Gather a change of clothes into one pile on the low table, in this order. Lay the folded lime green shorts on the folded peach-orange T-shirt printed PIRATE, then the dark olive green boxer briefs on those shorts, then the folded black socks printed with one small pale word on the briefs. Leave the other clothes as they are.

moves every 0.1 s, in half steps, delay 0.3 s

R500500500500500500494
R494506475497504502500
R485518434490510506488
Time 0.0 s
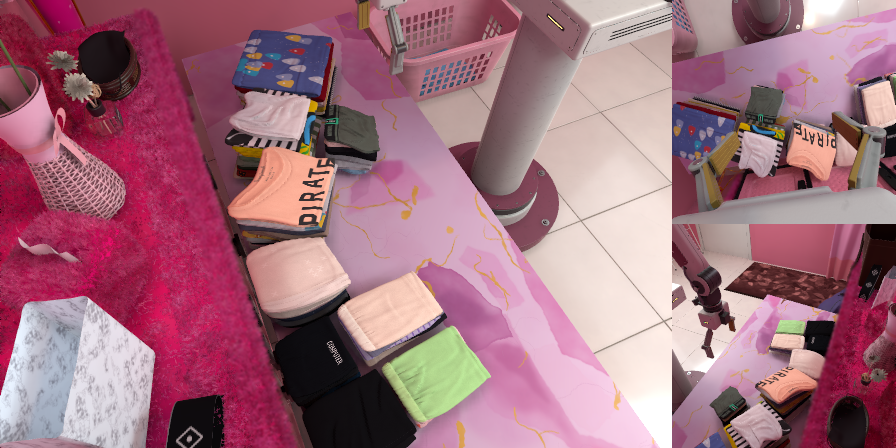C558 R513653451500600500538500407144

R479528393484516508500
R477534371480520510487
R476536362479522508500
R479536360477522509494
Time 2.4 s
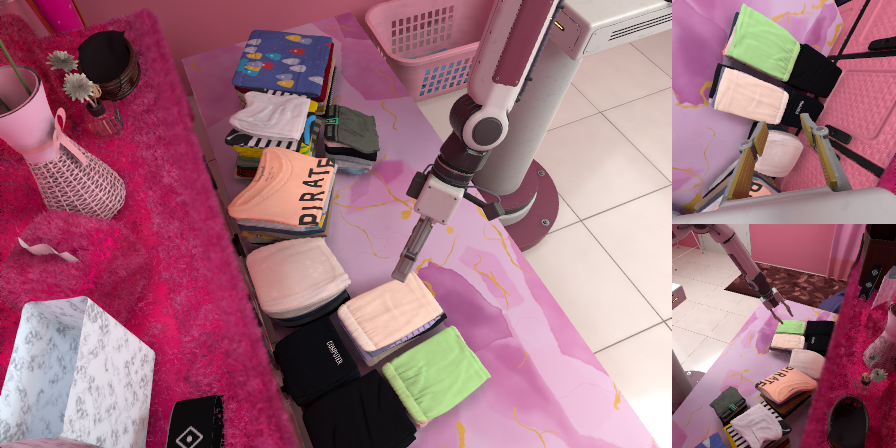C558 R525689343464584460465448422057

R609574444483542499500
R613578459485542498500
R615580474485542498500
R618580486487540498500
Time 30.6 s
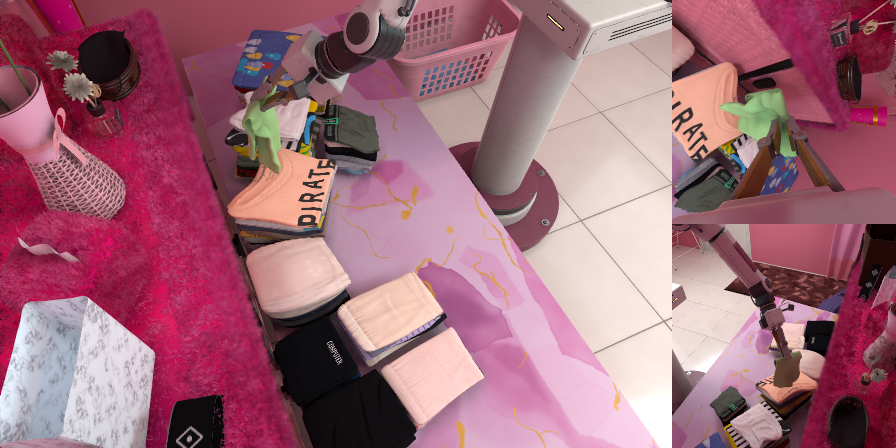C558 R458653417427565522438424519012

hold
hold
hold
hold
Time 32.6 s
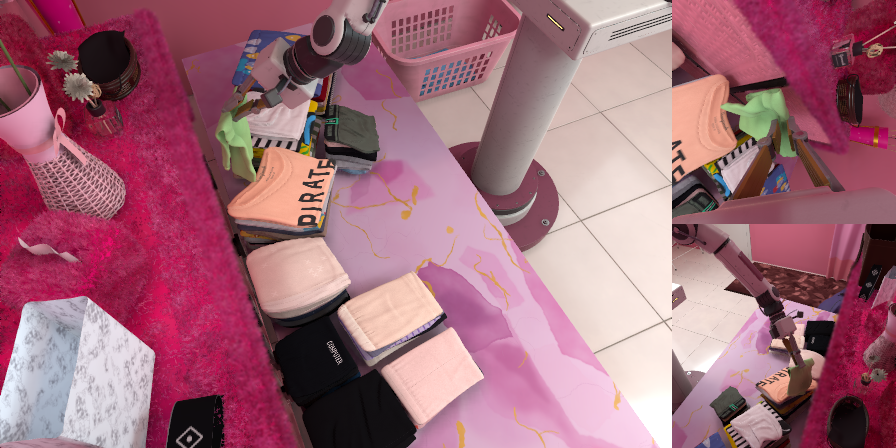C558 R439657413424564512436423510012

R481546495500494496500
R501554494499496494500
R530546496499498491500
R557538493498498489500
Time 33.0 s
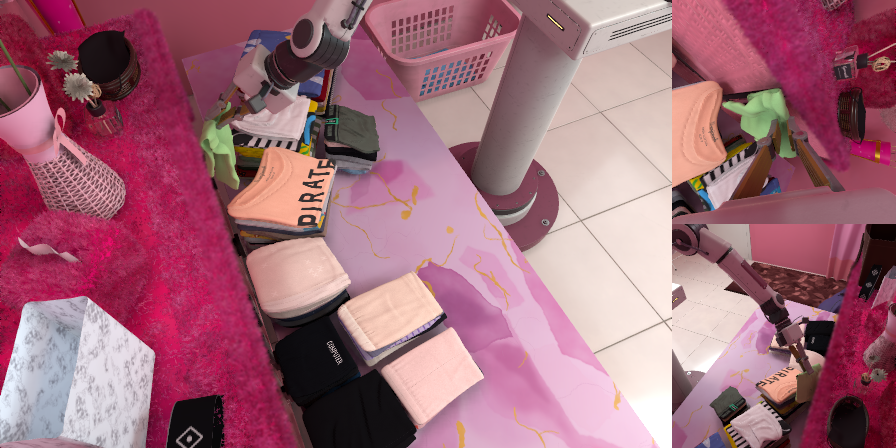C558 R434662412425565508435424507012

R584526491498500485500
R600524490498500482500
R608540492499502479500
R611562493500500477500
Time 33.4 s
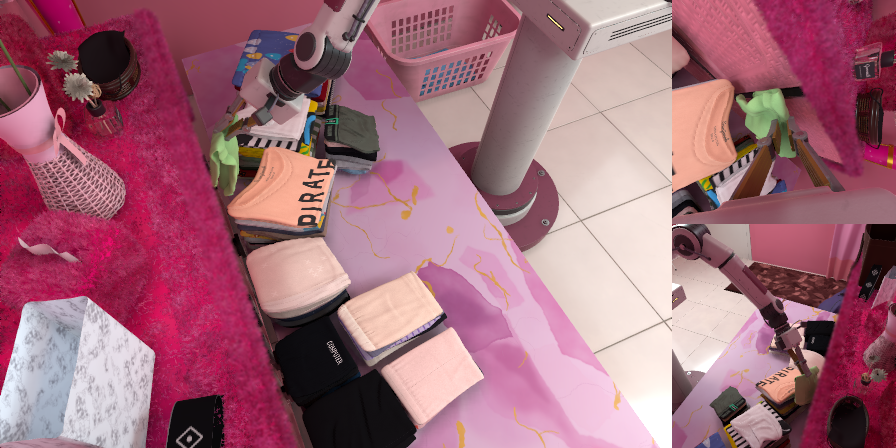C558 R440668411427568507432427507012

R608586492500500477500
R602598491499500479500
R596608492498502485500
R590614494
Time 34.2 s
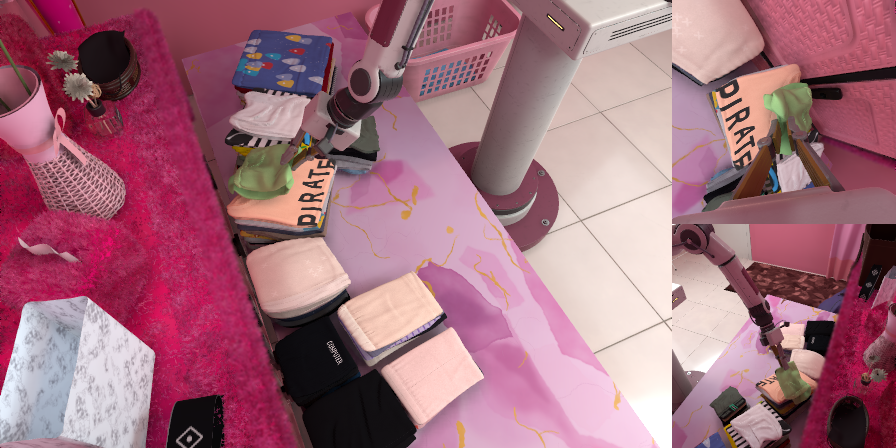C558 R472694408440580506421440508011

R546574495
R536558497500498500517
R522538498
hold
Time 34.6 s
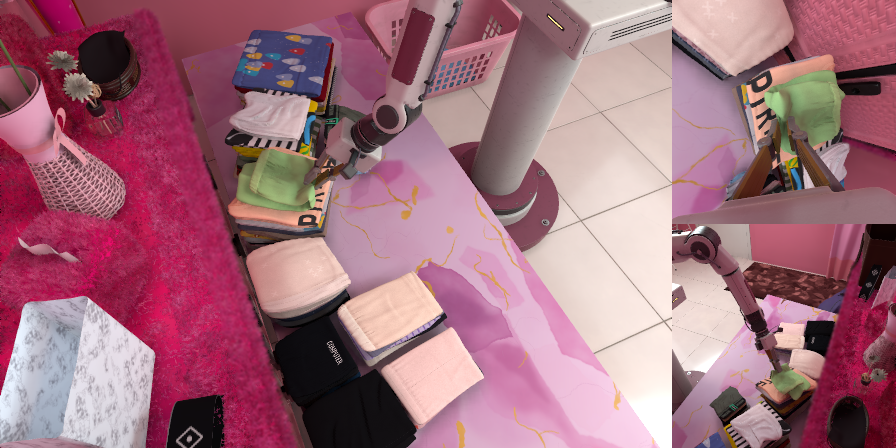C558 R480707407440580506421440508011

hold
R502502499
hold
hold
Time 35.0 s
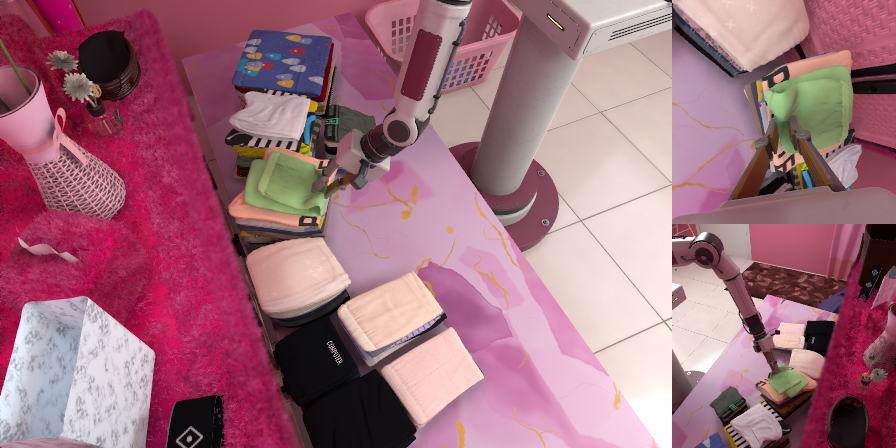C558 R483711407440580506421440508028

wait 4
R516484499500500500510
R525466499500500500512
R517438504
R491418512
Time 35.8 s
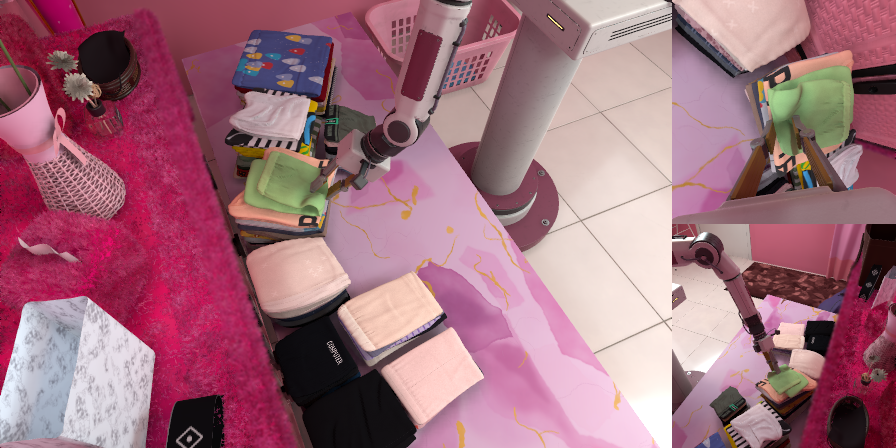C558 R483711407440580506421440508029

R449418524
R416432531
R390452535
R378466535
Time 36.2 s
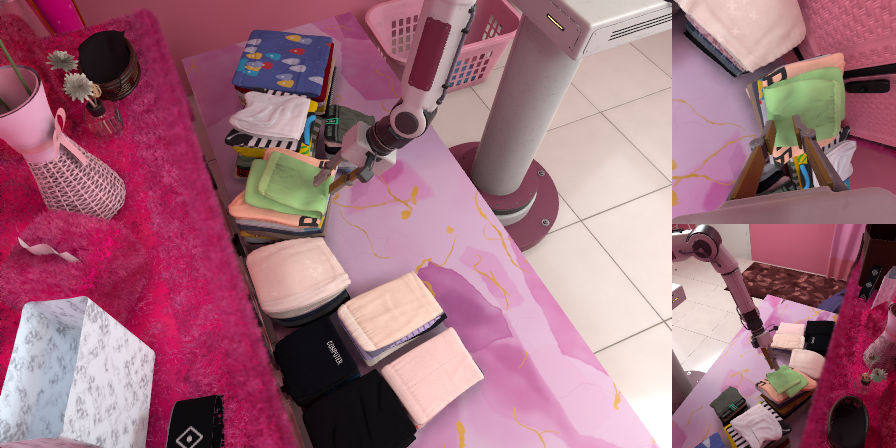C558 R484703408440580505421440508041

R385488531
R398510525
R424538518500500500500
R445552510
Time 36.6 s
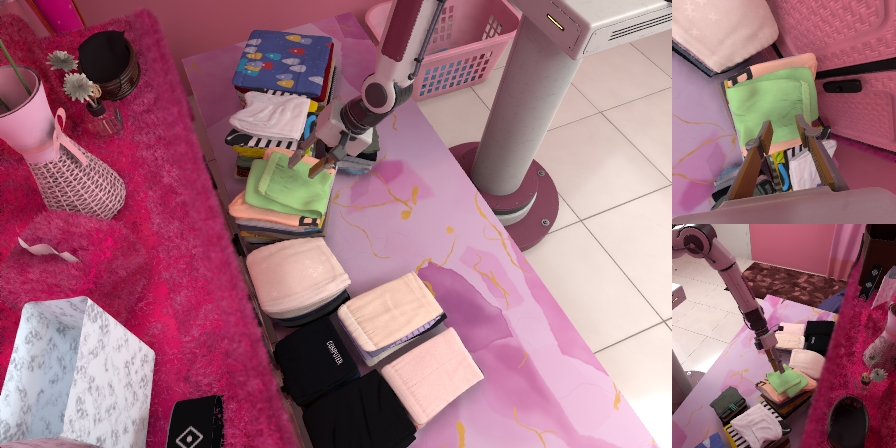C558 R466694413440580506420440508041

R460544499499500503500
R463524490500500507500
R462504484501500509500
R461496482501500509500
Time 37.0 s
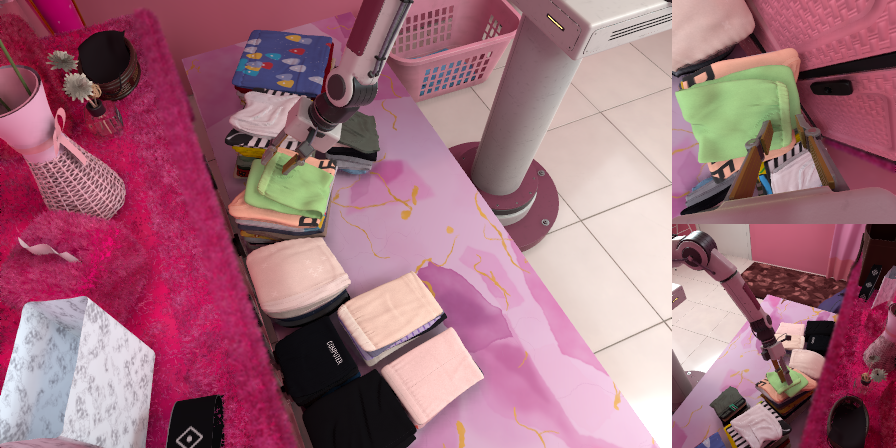C558 R456701416441580506420440508041

R460492480501500509500
R462488481501500509500
R474454488
R485422495
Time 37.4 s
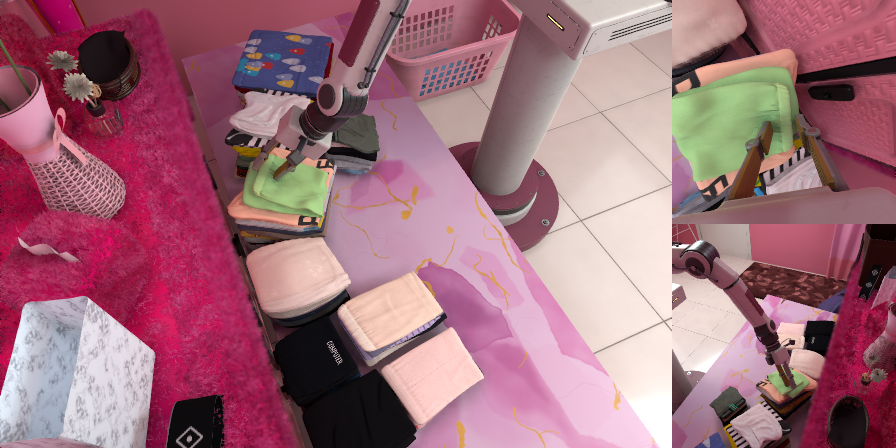C558 R451701414438578506422438508041

R496424500
R499450503499500503500
hold
hold
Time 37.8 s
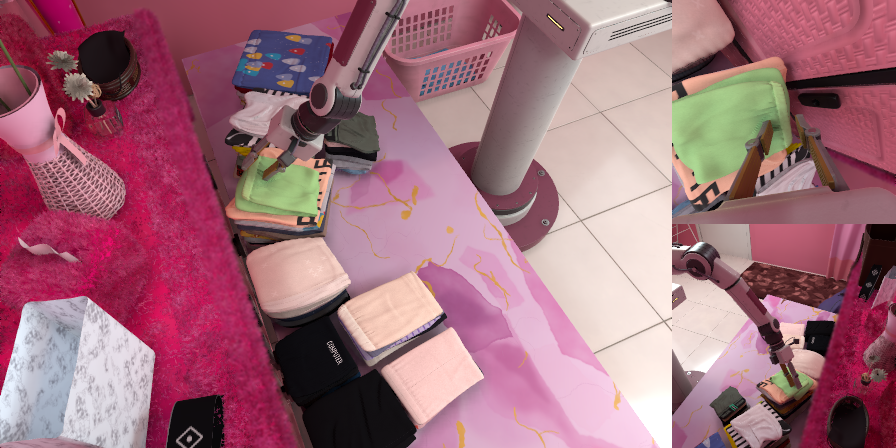C558 R447694412435576507424435507041

hold
hold
hold
hold
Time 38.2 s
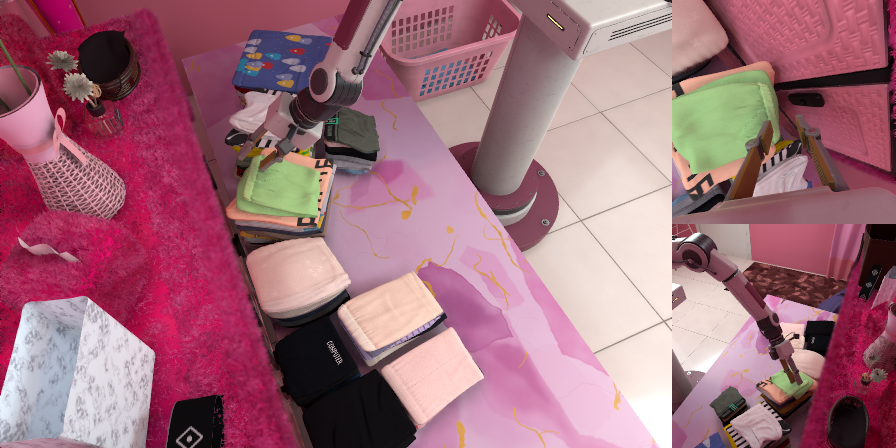C558 R447690412435576506425434507041

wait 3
R526502524499498498500
R555504548
R582506572501496497503
R596506579501494497500
R603506587501494497505
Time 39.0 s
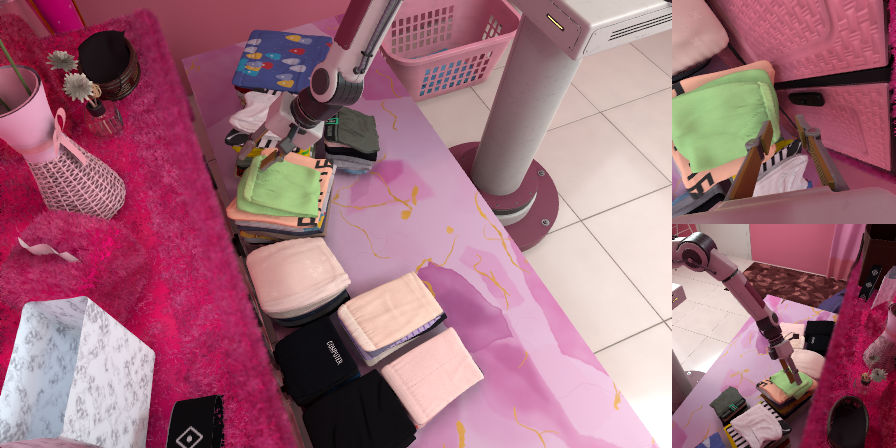C558 R450690415435576506425435507041

R609504593500494496500
R615504598500494496507
R617502602500494496500
R619504601500492496500
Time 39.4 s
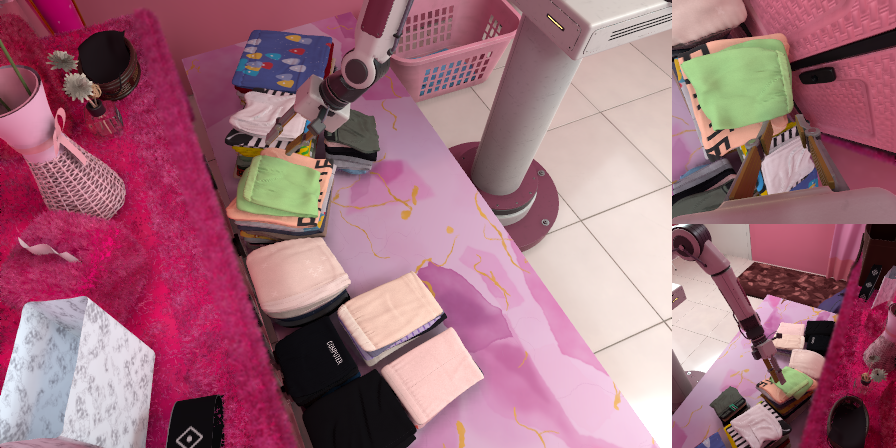C558 R465691427435576504424435505045

R619508601500492496500
R619516601500492496504
R617528599500494496500
R612542598500494496500
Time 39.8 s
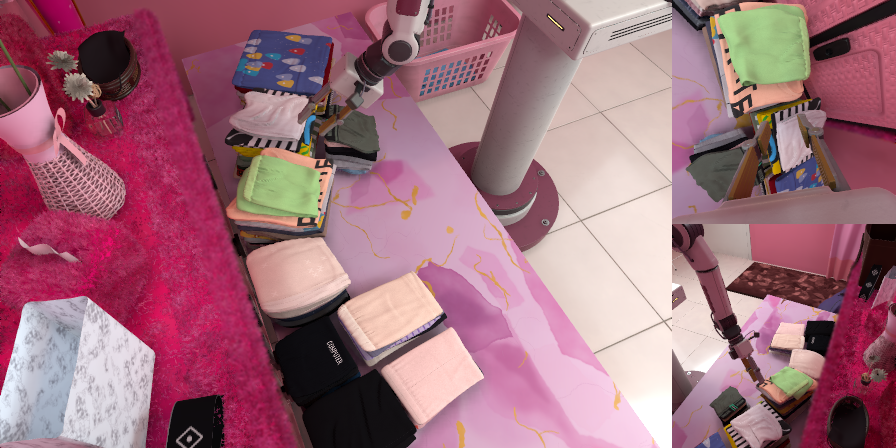C558 R485691445437578501422437501051

R609558593500494496500
R604572589500492496505
R598586583501492497500
R585588572501494497500
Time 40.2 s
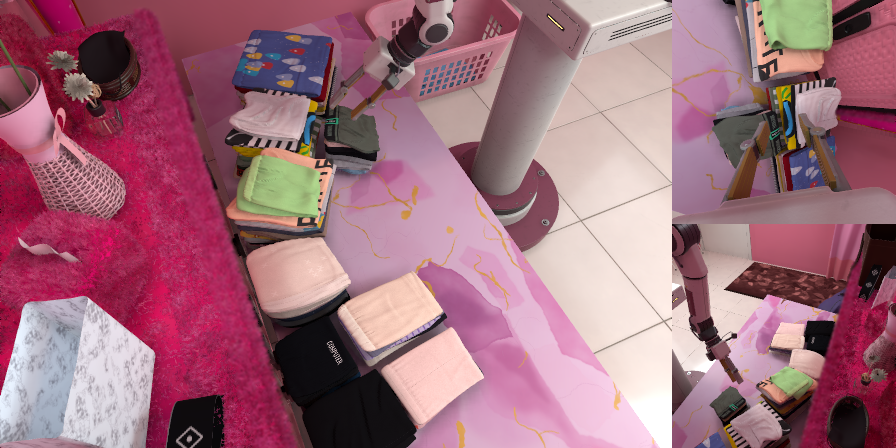C558 R500696458438579499421438499052

R558566549501496497500
R533538527
hold
hold
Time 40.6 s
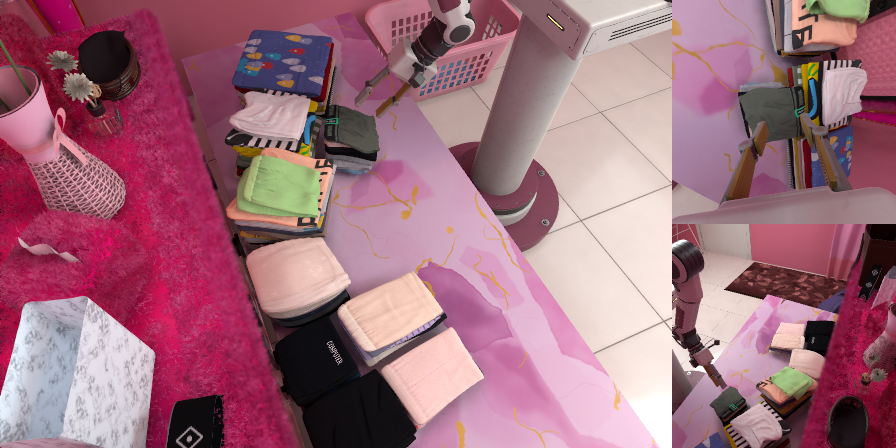C558 R515710470440580497420440496057

hold
hold
R502546499500504500500
R503588498500510500500
R506608499
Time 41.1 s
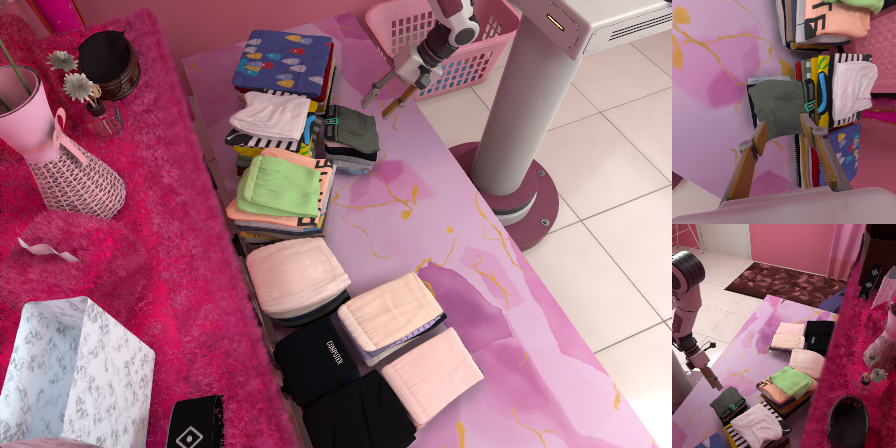C558 R516711470440580496420440496057

R504594500500508500500
R503572501
R500556500500502500485
R496538500
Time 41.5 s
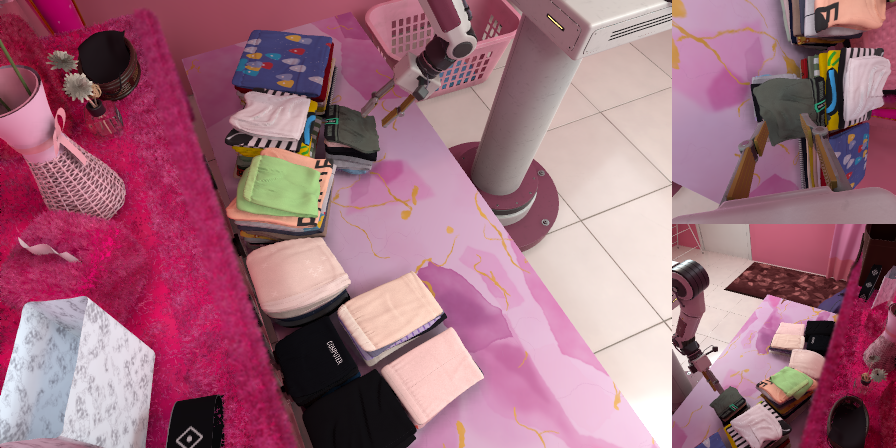C558 R516722470440580499420440499057

R491520501500500500471
R486508499
R484506501500500500460
R483508499500500500472
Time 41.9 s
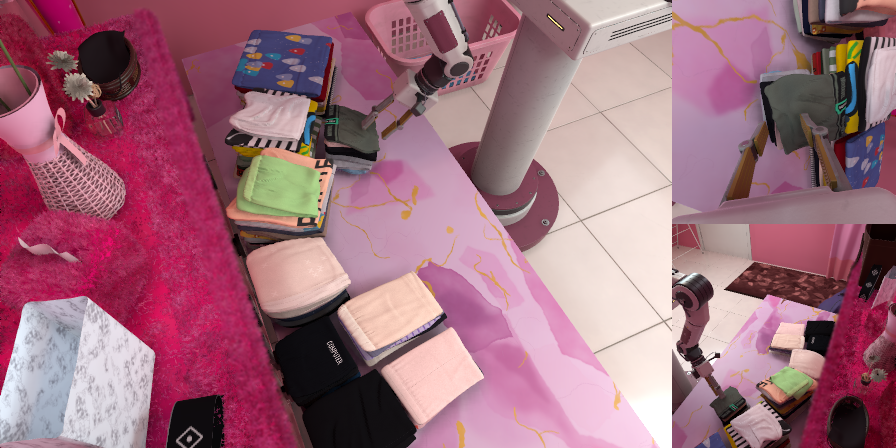C558 R516731470440580500420440500057

R483508499
R486506499
hold
hold
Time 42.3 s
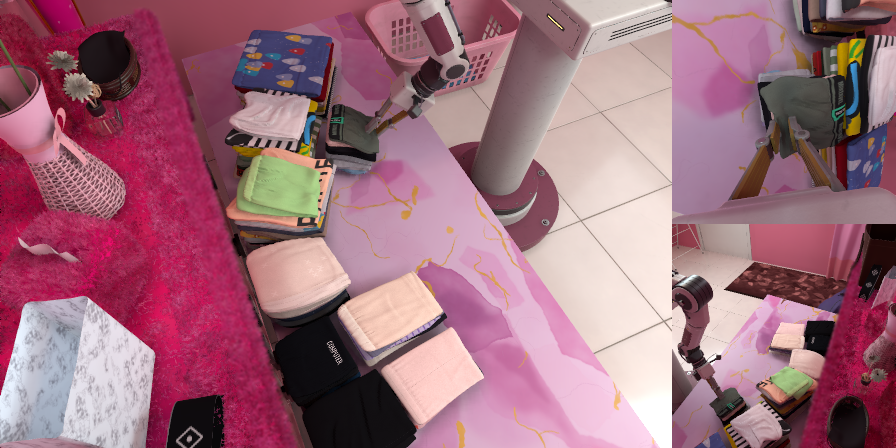C558 R513732470440580500420440500016

R498502501500500500492
R500502500500500500492
R500502500500500500495
R500502500500500500495
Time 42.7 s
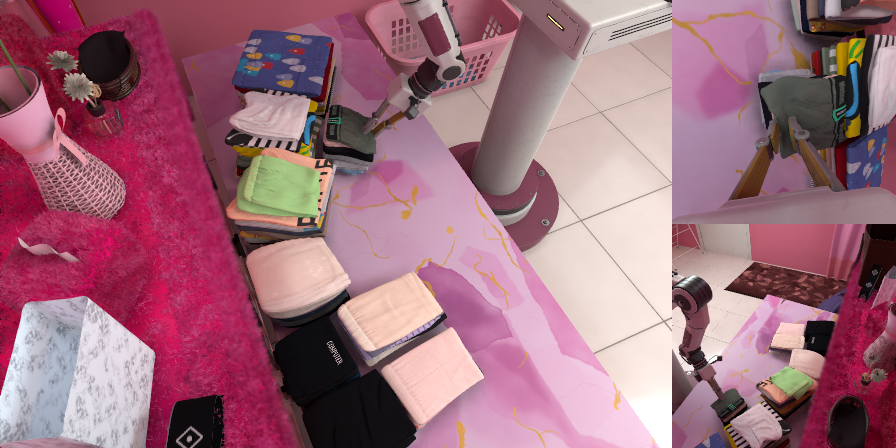C558 R512732470440580499420440500013

R500498500502500499495
R496476500501500497495
R490448499501500497495
R483424499
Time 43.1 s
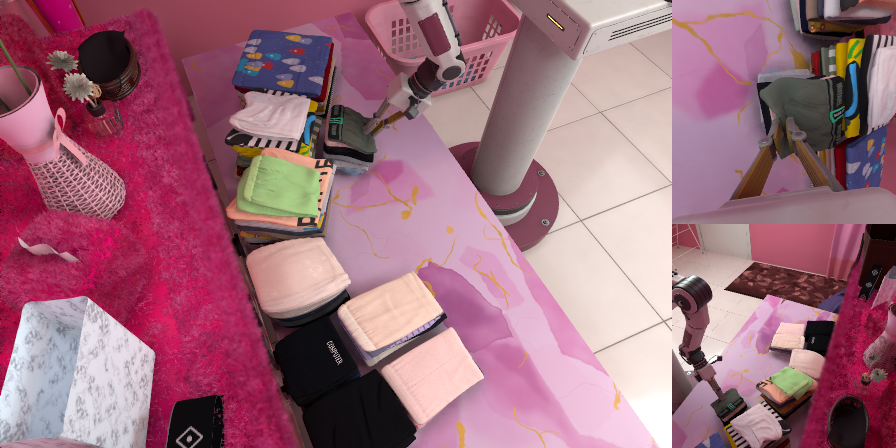C558 R512732470439580499420439500009

R478408499500500500500
R471394499
R465380500
R455370500
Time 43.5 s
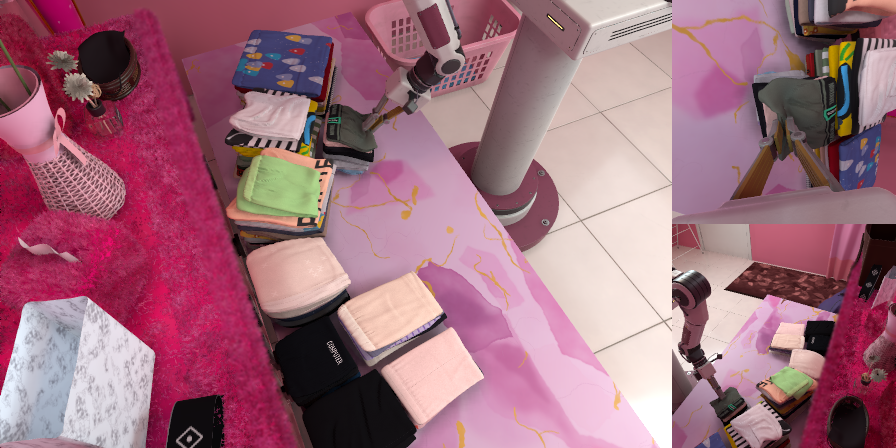C558 R511725470441580500420441500007

R451364500
R448360499
R451366500
R465400500
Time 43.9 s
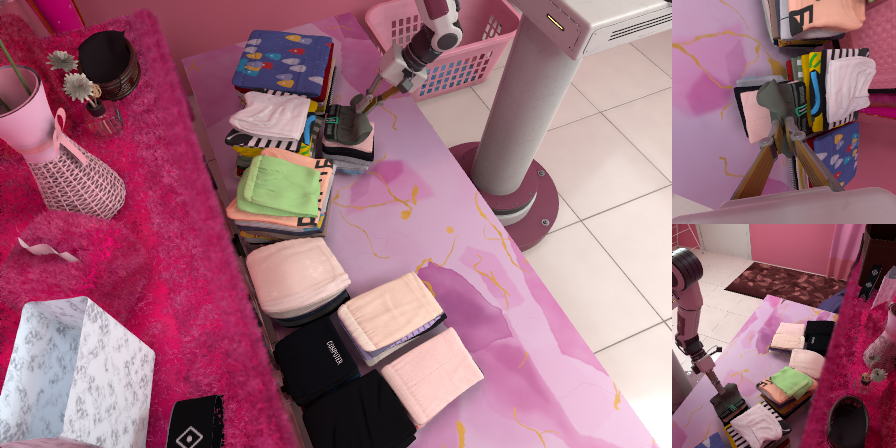C558 R504704470440580500420440500007

R479442501
hold
hold
hold
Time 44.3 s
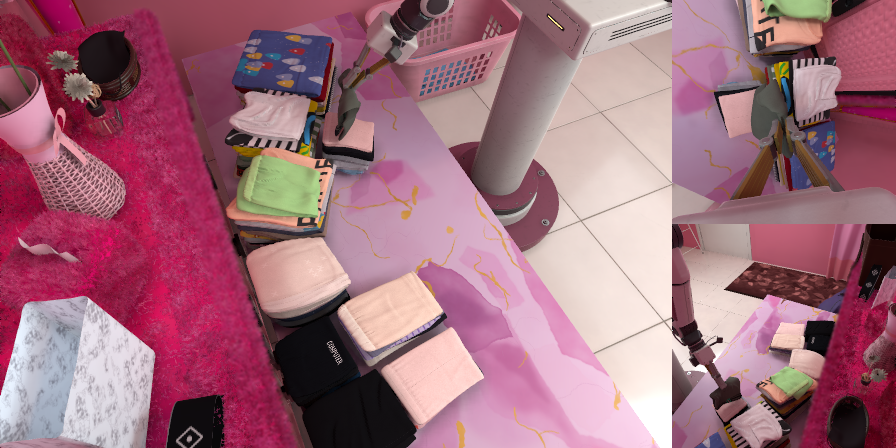C558 R499688470440580500420440500007

hold
hold
hold
hold
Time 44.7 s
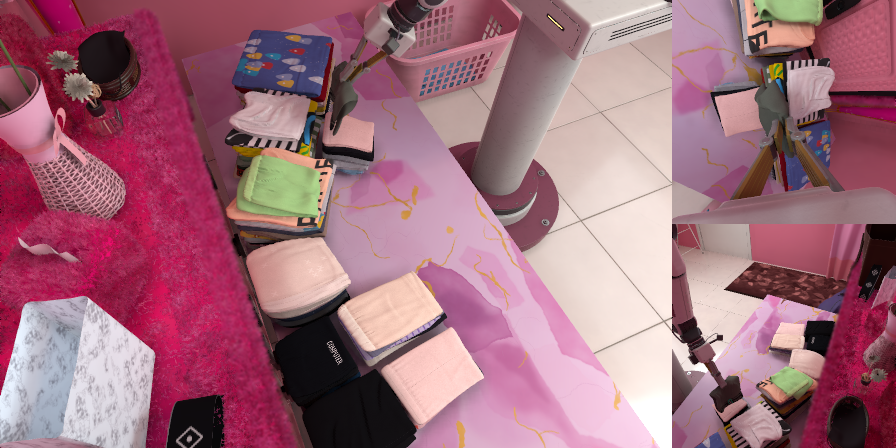C558 R498686470440580500420440500007

hold
hold
hold
hold
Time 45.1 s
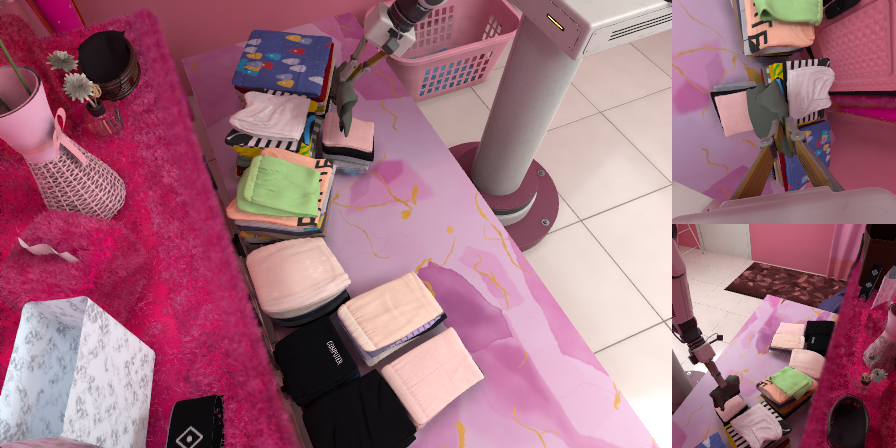C558 R498686470440580500420440500007

hold
hold
hold
hold
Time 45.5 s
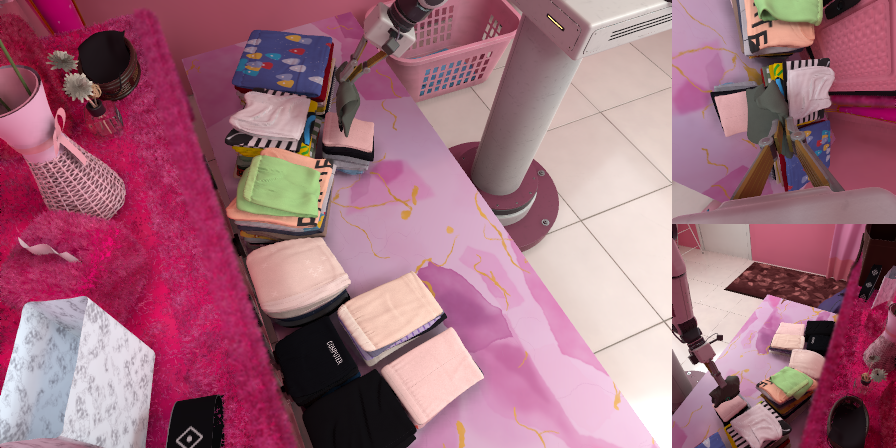C558 R498686470440580500420440500007

hold
hold
hold
hold
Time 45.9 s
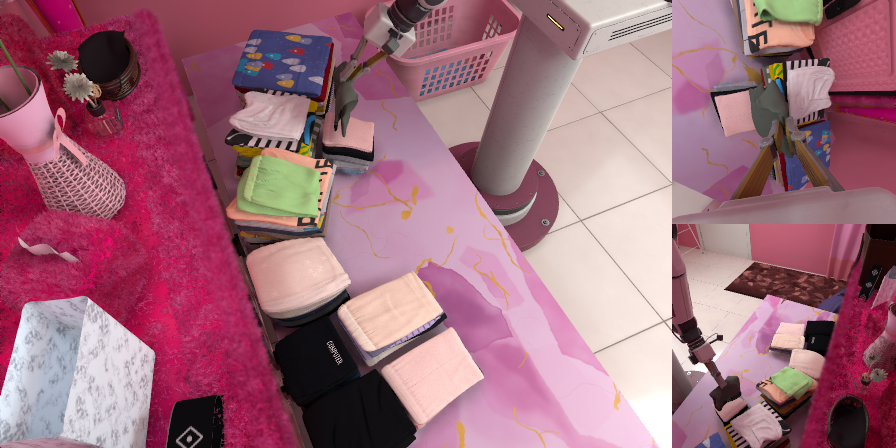C558 R498686470440580500420440500007

hold
hold
hold
hold
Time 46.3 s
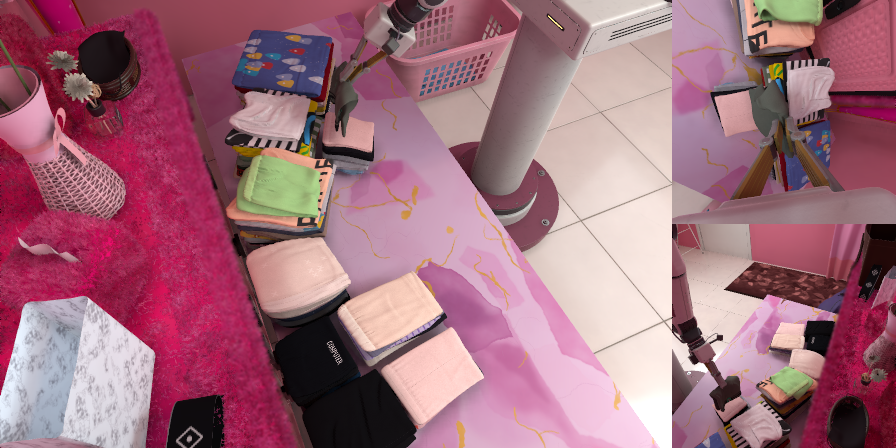C558 R498686470440580500420440500007

hold
hold
hold
hold
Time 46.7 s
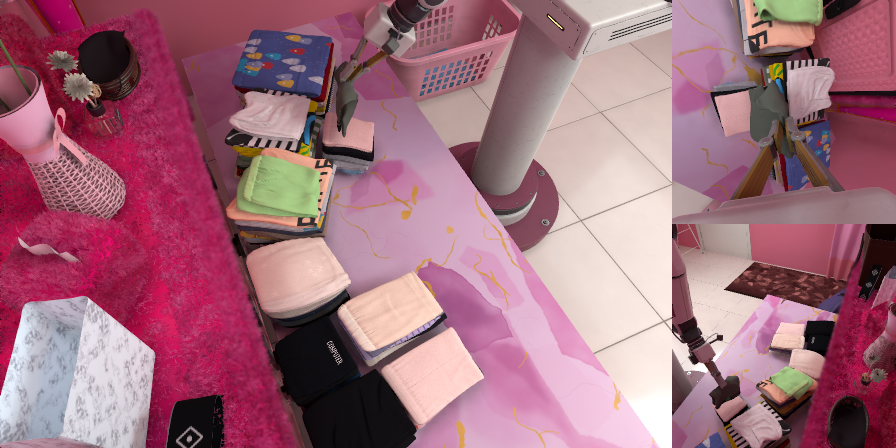C558 R498686470440580500420440500007

hold
hold
hold
hold
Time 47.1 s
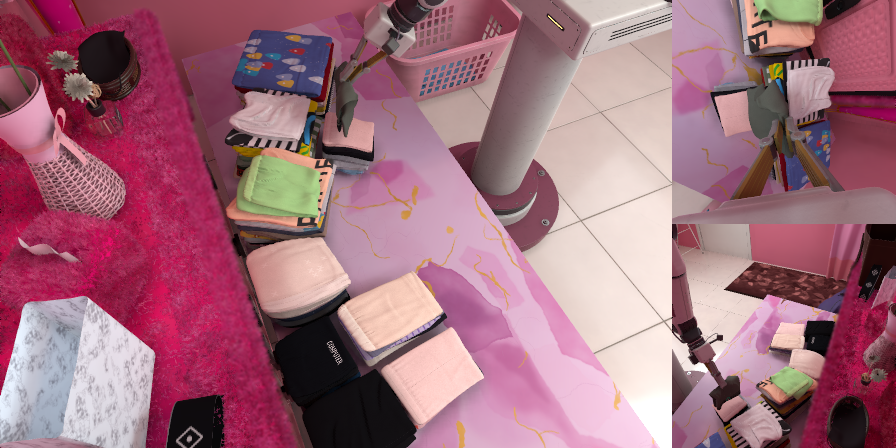C558 R498686470440580500420440500007

hold
hold
hold
hold
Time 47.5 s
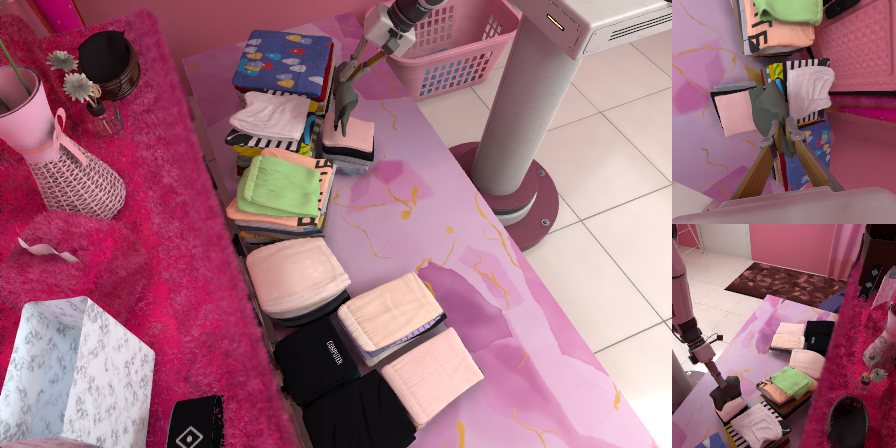C558 R498686470440580500420440500007

hold
hold
hold
hold
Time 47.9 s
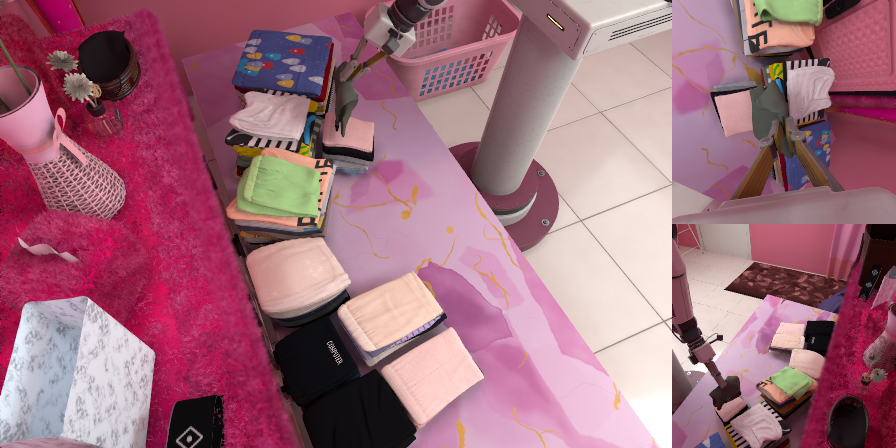C558 R498686470440580500420440500007

hold
hold
hold
hold
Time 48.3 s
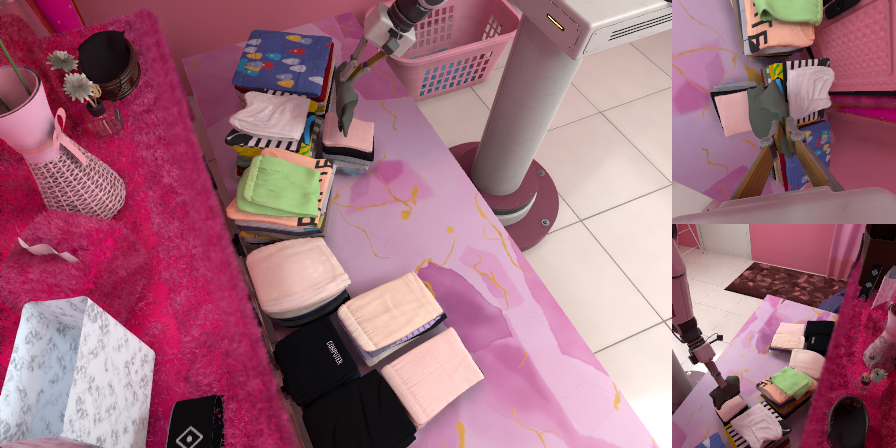C558 R498686470440580500420440500007

hold
hold
hold
hold
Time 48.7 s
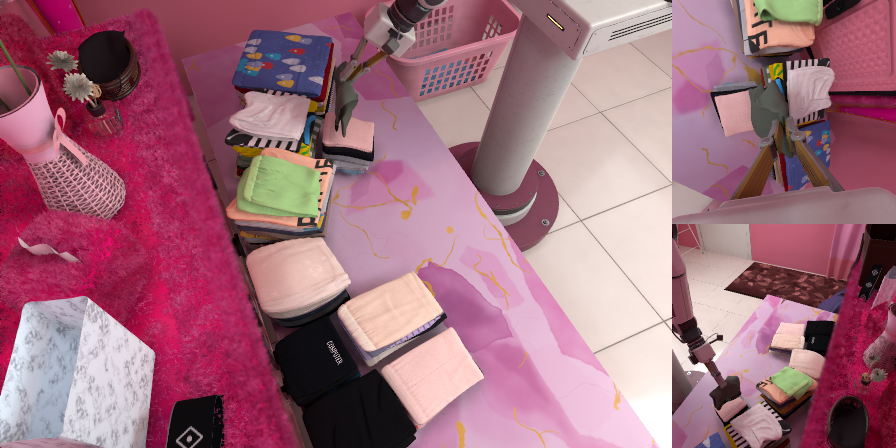C558 R498686470440580500420440500007

hold
hold
R494494494
R488488488499500503500
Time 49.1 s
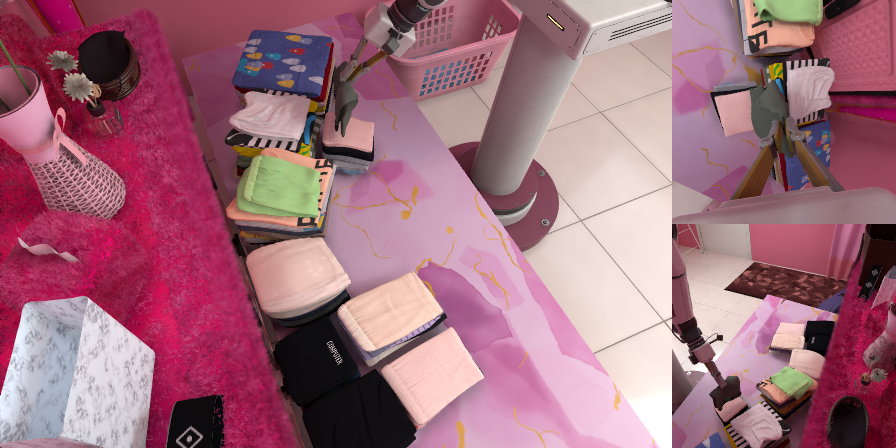C558 R498686470440580500420440500007

R476476477
R466466467500502504500
R451452451501502506500
R438442437500504507500
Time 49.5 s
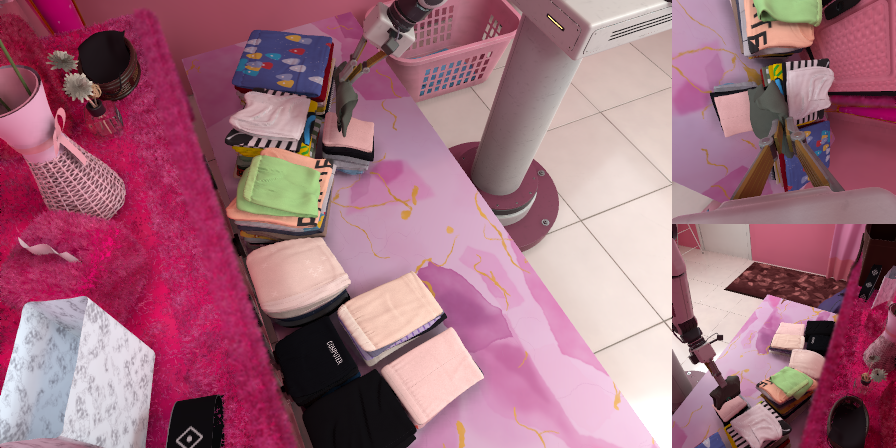C558 R497685469440580500420440500007

R422432423499504510500
R411430414499504510500
R405432406499504510500
R402438403499504510500
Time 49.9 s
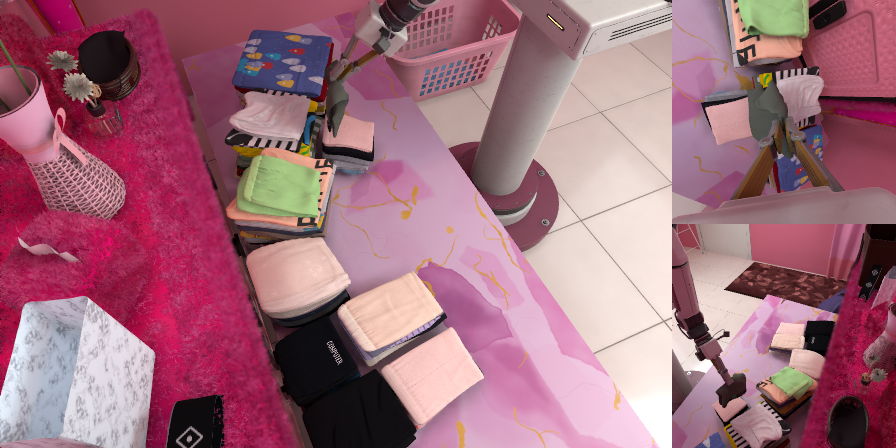C558 R489679462438578501422438500007

R398448399500504512500
R397458397500504512500
R395470395500504512500
R395476395500502512500
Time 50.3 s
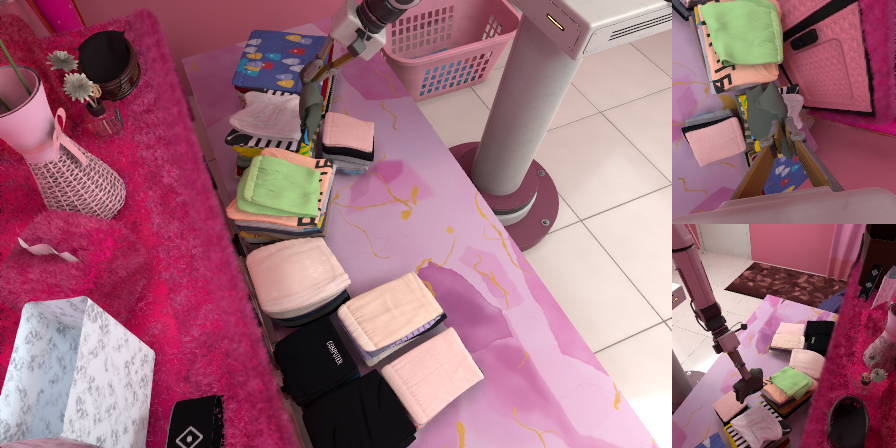C558 R473667447434575502425433503007

R394484394500502512500
R393488395500502512500
R398494399499504510500
R405496406499504510500
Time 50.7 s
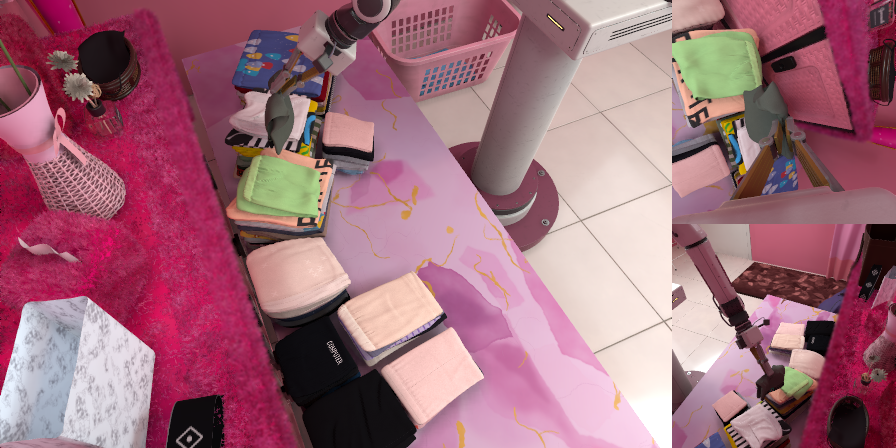C558 R457663431430571504429430504007

R417500419
R432504432500502507500
R451518451
R469534465
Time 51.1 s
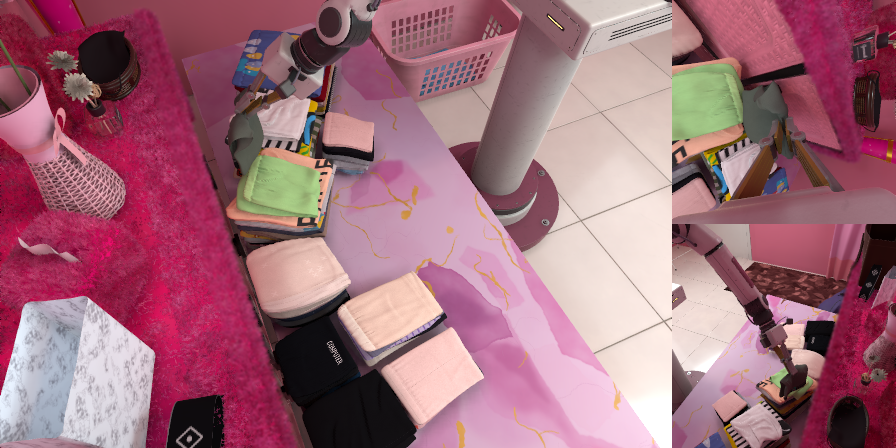C558 R443663418427568506432427505007

R490546480500500500500
R510548489499500498500
R536538494499500494500
R562532494498500489500
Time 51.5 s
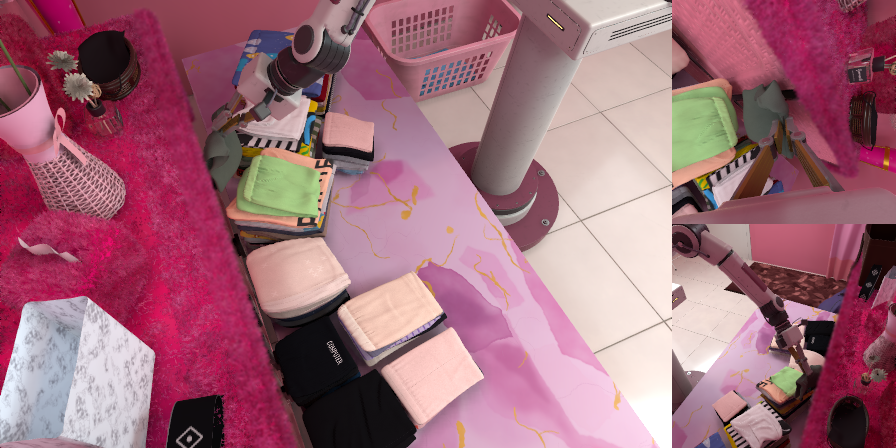C558 R435667410426567506433426506007

R584526495499500484500
R596528495498500482500
R598544496500500481500
R597562494500500481500
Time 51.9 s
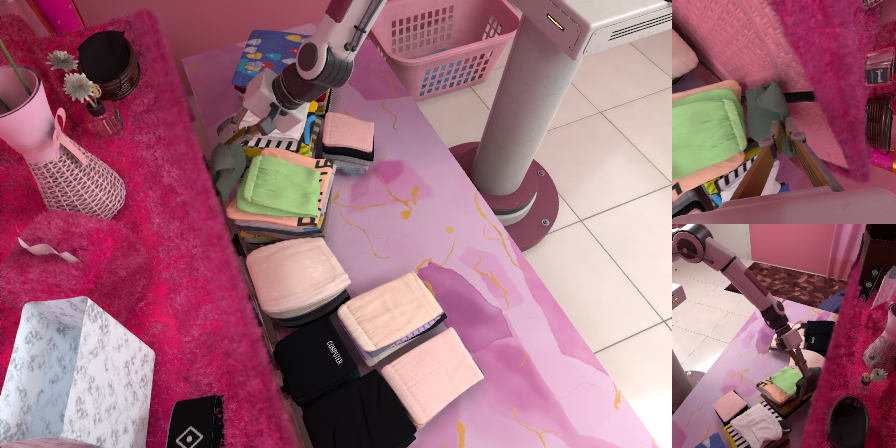C558 R441672408428569505431428506007

R593582494500500481500
R588592495498500482500
R584600495499500487500
R580600496
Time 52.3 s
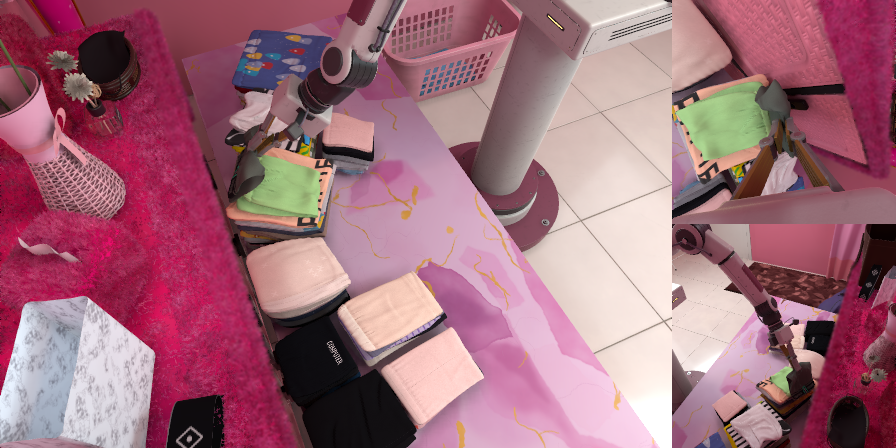C558 R455678407435576505425434506007

R571596496
R563586496
R550570497
R538552497499500498519
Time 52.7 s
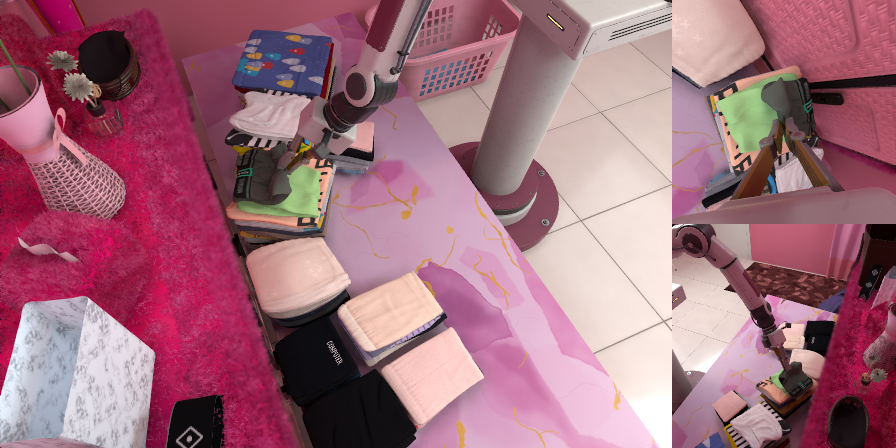C558 R468693406440580505421439506007

R522532498
R512518500
hold
R503504501
